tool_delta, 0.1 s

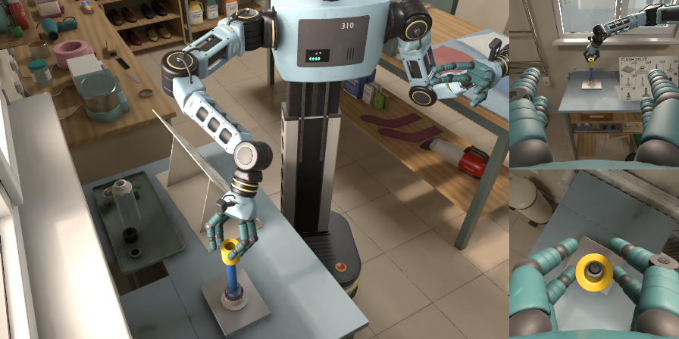R -87 774 638, -30 83 -47, -85 0 53, 33, tips 19 -25 131, 19 24 131, -19 27 131, -19 -27 131. L 491 566 976, -88 7 -46, -46 2 89, 112, tips 19 66 131, 19 -66 131, -19 -66 131, -19 66 131. Base. Camera 1015, -2 65 76, 100 3 0

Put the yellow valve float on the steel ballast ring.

R496502510500500500501t500500500i500500500m500479494r500522493 L500500500500500500500 B500500500
